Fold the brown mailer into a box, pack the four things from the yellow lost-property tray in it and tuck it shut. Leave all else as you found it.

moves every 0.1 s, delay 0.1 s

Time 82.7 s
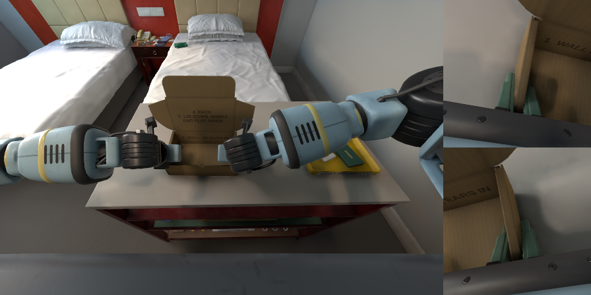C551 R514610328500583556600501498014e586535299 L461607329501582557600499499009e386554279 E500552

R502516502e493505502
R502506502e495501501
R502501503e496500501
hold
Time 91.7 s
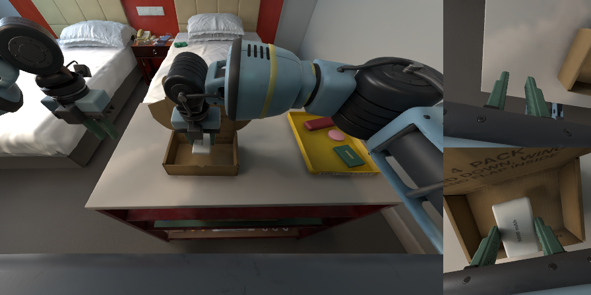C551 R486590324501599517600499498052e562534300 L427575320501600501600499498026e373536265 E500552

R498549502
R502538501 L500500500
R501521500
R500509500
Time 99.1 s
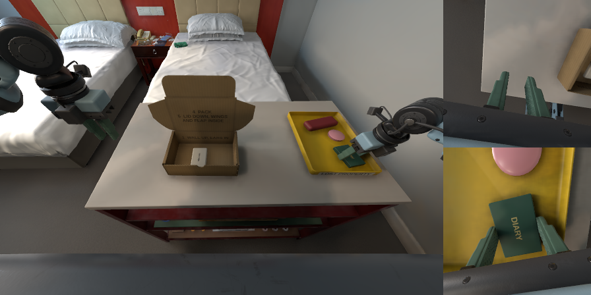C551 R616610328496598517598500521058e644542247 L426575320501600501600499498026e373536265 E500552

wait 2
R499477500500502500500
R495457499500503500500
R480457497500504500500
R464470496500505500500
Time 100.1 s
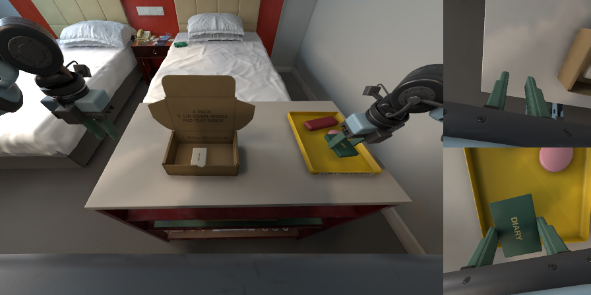C551 R594592325498598518599499512058e642538252 L426575320500600500600500498026e373536265 E500552

R448494495500504501500e483497529
R447495494499503501500e480496531
R448495494499503500500e476495533
R448493495500504500500e473494533
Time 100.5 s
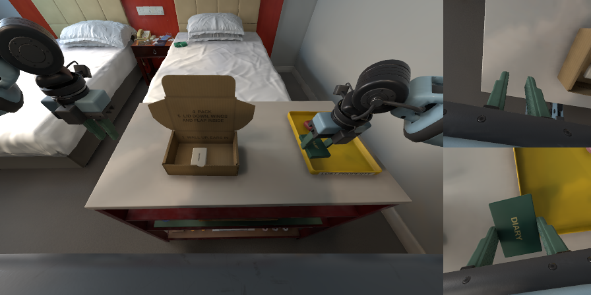C551 R571589323499598517600500506058e635536265 L426575320500600501600500498026e373537265 E500552

R447496494500504500500e470494533
R448495495500503500500
R448496496500503501500
R447496498500503501500
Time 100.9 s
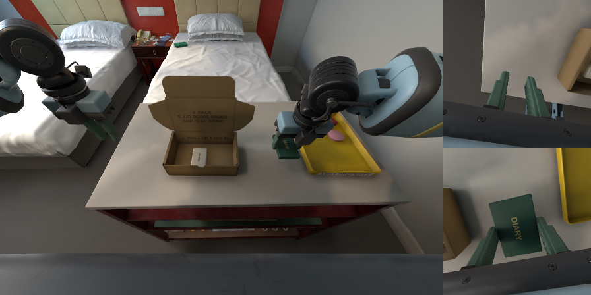C551 R547588320500598517600499501058e621534280 L426576320501600501600500498026e373537265 E500552

R448497500500502500500
R448498502
R448500503e455495521
R447500504
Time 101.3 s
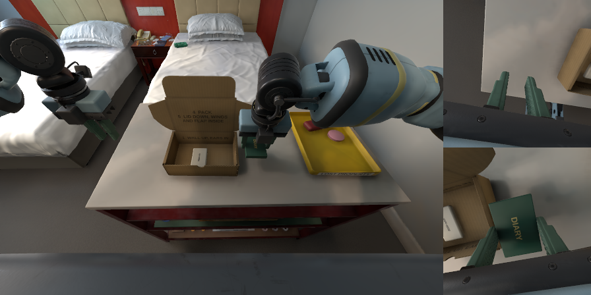C551 R524587320501599517600500498058e602533292 L426576320500600501600500498026e373537265 E500552

R447500505
R448500506
R448500506
R449502506
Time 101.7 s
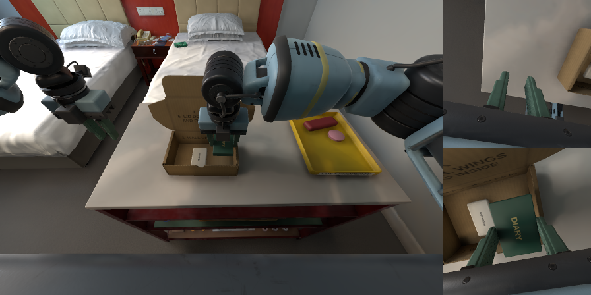C551 R501587322501599517600499498058e580532299 L426575320500600501600500498026e373536265 E500552

R455511505
R465523504
R481537503
R495546502
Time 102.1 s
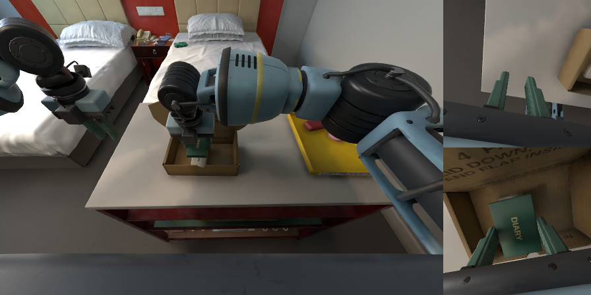C551 R483594324501599517600500498058e560535300 L426575320501600501600499498026e373536265 E500552

R501536500
R501520500
R501508500
hold
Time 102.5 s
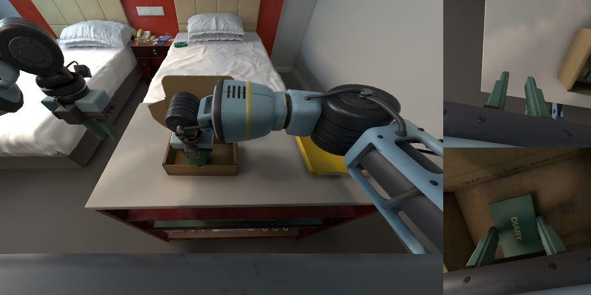C551 R483607324500598517600500498058e558543300 L426575320501600501600499498026e373536265 E500552

hold
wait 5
R501500500500500500510
R501500500500500500509
R500500500
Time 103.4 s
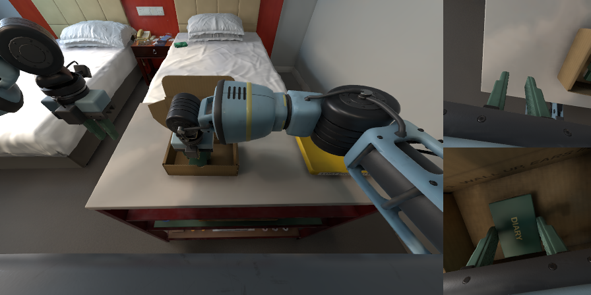C551 R483607324500598517600500498063e558543300 L426575320501600501600499498026e373537265 E500552

hold
R500488500
R500466500
R507455499
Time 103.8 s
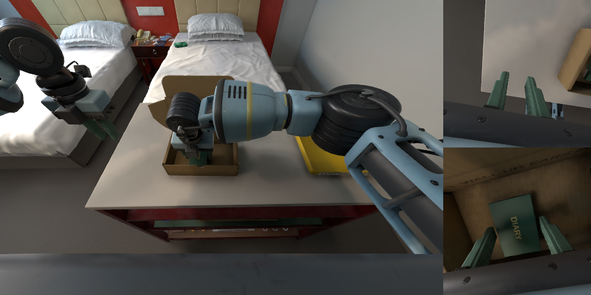C551 R483605324500598517600500498067e558542300 L426575320501600501600499498026e373536265 E500552

R519457498
R533470497
R545485496
R551496496
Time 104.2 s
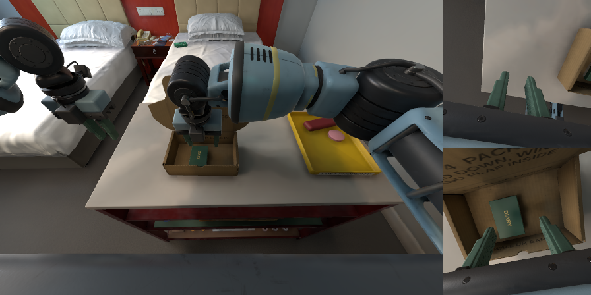C551 R491588323500598518600500498067e567533300 L426575320501600501600499498026e373537265 E500552

R552500496e550498492
R551500495e551496488
R551500495
R551500496
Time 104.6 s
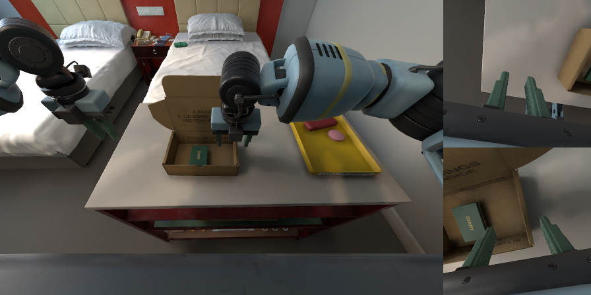C551 R514587322500598518600500499067e590532297 L426575320501600501600499498026e373536265 E500552

R552501498
R553502501500501500500
R551502505500503500500
R550502508500505500500
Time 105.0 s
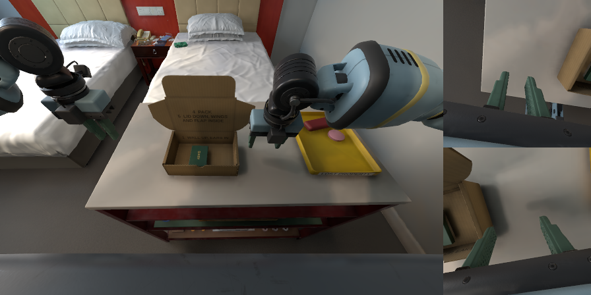C551 R537587321500598518600500498067e611533288 L426575320501600501600499498026e373536265 E500552

R550503512499506499500
R550504514499506499500e526502477
R549504514500506500500e523499477
R549503514500507500500
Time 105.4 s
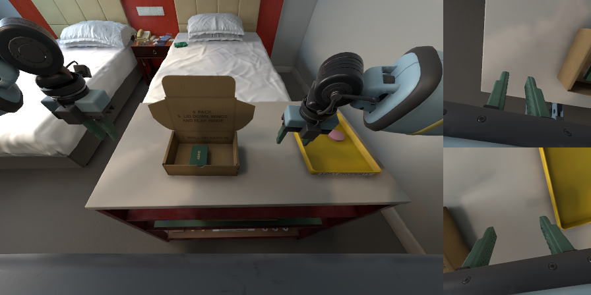C551 R559588326502599517599500490067e624535277 L426575320501600501600499498026e373536265 E500552

R550504514500507500500
R550504514500506500500
R549503514501506500500
R549503514501506499500
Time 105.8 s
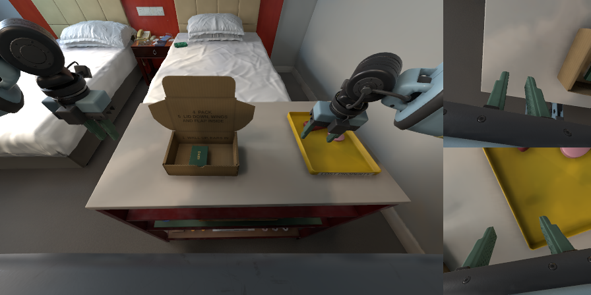C551 R581590332503599517598500480067e633536267 L426576320501600501600499498026e373537265 E500552

R550504514500506499500
R550504514500506500500
R550503515500506500500
R538502511500505500500e503498495
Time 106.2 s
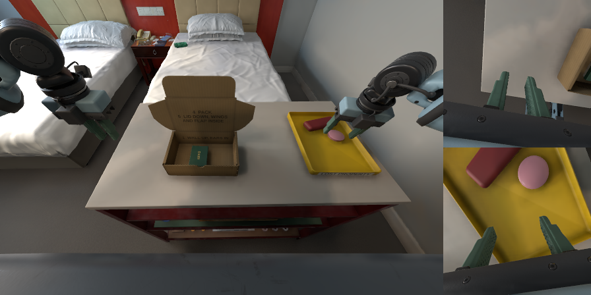C551 R603592339505599517596500471067e637538261 L426576320501600501600499498026e373537265 E500552

R517501505
hold
R499500500
hold
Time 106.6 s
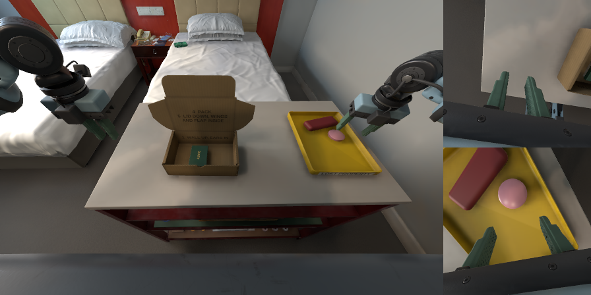C551 R613592342505599516594500467067e638537260 L426575320501600501600499498026e373536265 E500552

hold
hold
hold
R499500500
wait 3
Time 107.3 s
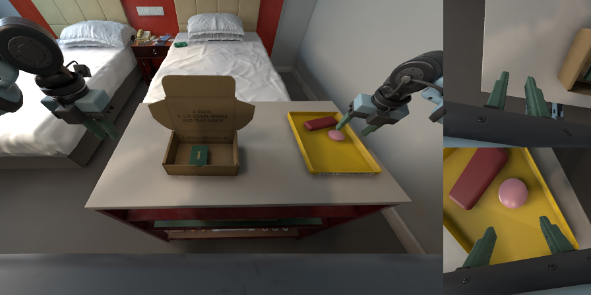C551 R613592342505599516594500467067e638537260 L426575320501600501600499498026e373536265 E500552

R503506508500500500505
R506511516
R506514519
R506514519
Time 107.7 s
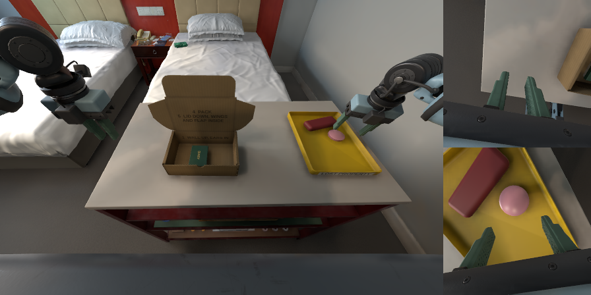C551 R614595346505599516594500467072e636538263 L426575320501600501600499498026e373536265 E500552

R505516516
R504519512
R503521507
R501522503
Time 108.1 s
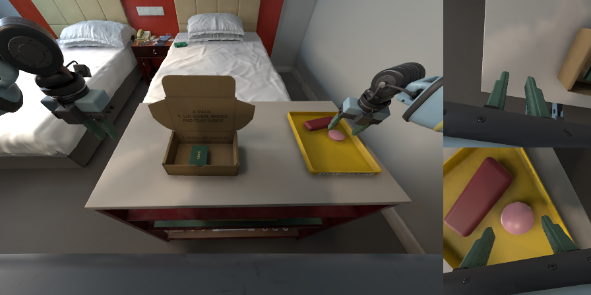C551 R616602352505599516594500467072e632541268 L426575320501600501600499498026e373536265 E500552

R500518500
R501513500
R501506500
R500502500
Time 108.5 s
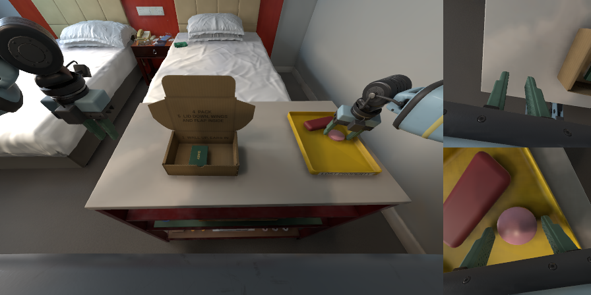C551 R616610353505599516594500467072e631544269 L426575320501600501600499498026e373536265 E500552

hold
hold
R500500500500500500494
hold
R500500500500500500494
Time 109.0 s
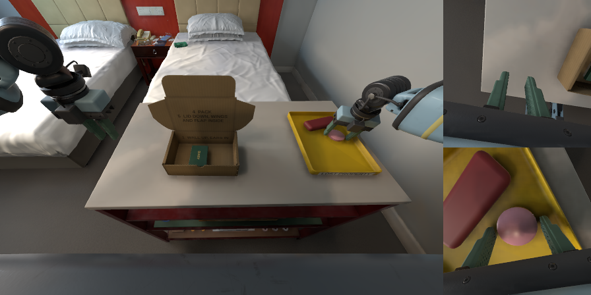C551 R616610353505599516594500467066e631544269 L426575320501600501600499498026e373536265 E500552

R500500500500500500494
R500500500500500500494
R500500500500500500494
R500500500500500500494
